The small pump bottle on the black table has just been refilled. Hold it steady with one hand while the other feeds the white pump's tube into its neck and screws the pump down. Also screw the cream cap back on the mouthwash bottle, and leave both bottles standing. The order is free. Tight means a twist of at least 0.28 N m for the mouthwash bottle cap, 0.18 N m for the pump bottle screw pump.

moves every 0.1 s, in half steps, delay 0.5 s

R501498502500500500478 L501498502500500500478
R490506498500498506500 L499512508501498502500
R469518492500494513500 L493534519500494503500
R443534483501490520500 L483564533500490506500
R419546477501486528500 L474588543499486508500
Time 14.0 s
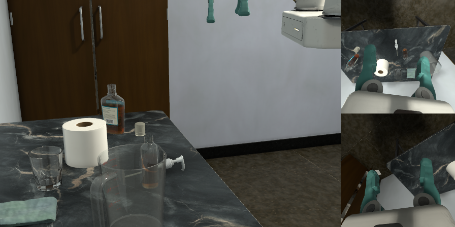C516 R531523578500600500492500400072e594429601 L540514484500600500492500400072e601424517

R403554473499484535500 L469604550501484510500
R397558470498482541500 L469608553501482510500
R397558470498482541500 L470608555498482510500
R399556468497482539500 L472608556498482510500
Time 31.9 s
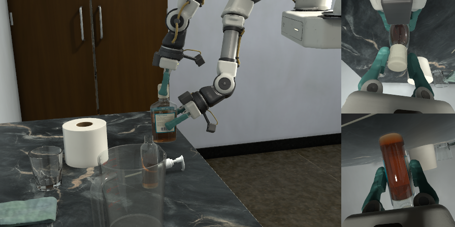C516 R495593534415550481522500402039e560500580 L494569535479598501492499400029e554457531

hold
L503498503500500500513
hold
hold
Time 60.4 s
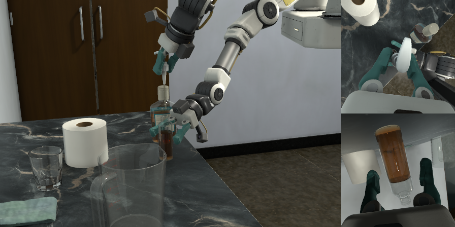C516 R493590499436541435571500430072e569518574 L494548502462584538570500572021e563447508

R504496502
hold
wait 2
R503496503500500500460
R503496503500500500460
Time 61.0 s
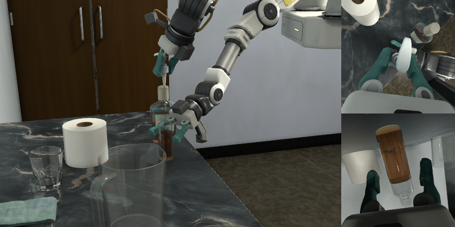C516 R493591499436541435571500430072e570518574 L494549501462584538570500572021e562448507

R503496503500500500460
R503496503500500500460
hold
hold
hold
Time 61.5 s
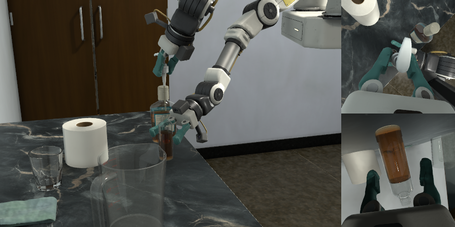C516 R493590499436541435571500430066e569518574 L494549502462584538570500572021e562448507

hold
hold
R504496502498500501490
hold
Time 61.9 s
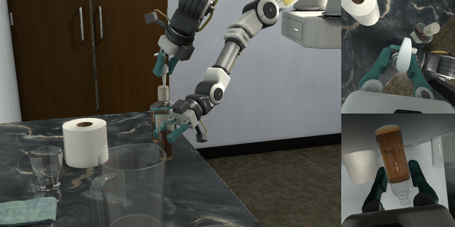C516 R493590499436541435571500430034e569518574 L494549501462584538570500572021e562448507

hold
hold
L502504506500500503500
L502512509
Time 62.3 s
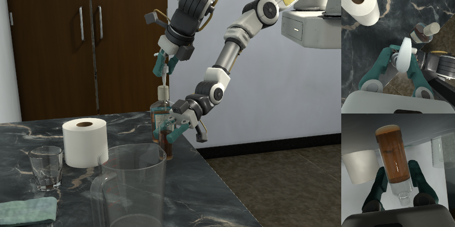C516 R493590499436541435571500430033e569518574 L494549502462584538570500572021e562448507

L502516509
L501518504
L501526502
L503538500501500502500
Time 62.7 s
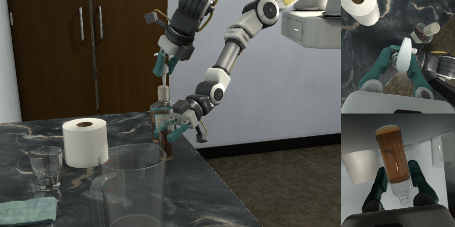C516 R493590499436540435571500430033e569518574 L494549502461584538570500572021e562448507

L504554499
L505568496
L506576498
L504572499
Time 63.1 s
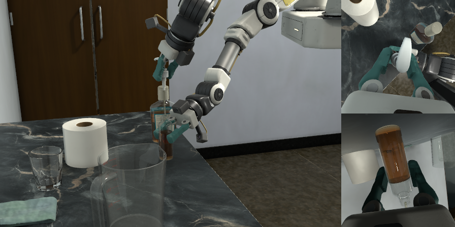C516 R493590499436540435571500430033e569518574 L494554503461584538570501572021e561450506

L504558502
L503536500
L501516502
hold
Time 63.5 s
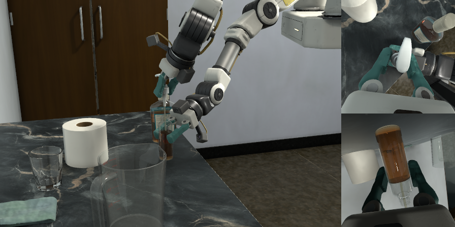C516 R493590499436540435571500430033e569518574 L494564502461583538570500571021e558456503

hold
hold
L503498503
L503500503
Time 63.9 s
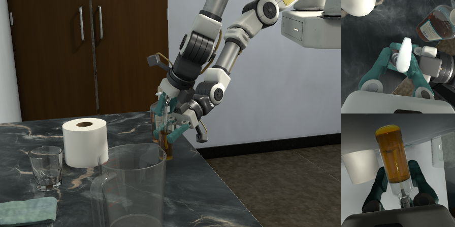C516 R493590499436540435571500430033e569518574 L494575502460583538570500571021e554464500

L501502504
L501504502
L501506502
L501508502
